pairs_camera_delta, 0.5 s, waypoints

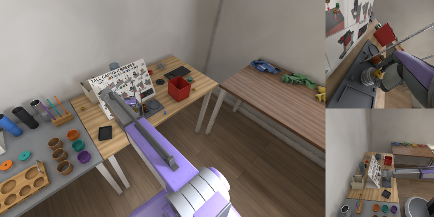R -190 10 1080, 25 74 62, 85 -48 22, 20, tips 14 30 121, 23 66 123, 6 65 123, -8 29 69, -17 30 60. Base. Camera 894, 0 -66 -75

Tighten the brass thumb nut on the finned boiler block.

position x=+0 y=-2 z=+1 rotation rx=-0.8 ry=+17.0 rz=+18.6 grip=-15 thumb thumb_x=+3 thumb_y=+11 thumb_z=-3 index index_x=-1 index_y=-4 index_z=-1 middle middle_x=-1 middle_y=-7 middle_z=-2 ring ring_x=+0 ring_y=-1 ring_z=-5 little little_x=+0 little_y=+1 little_z=-3 | base forward=+0 left=+0 turn_left=+0.0
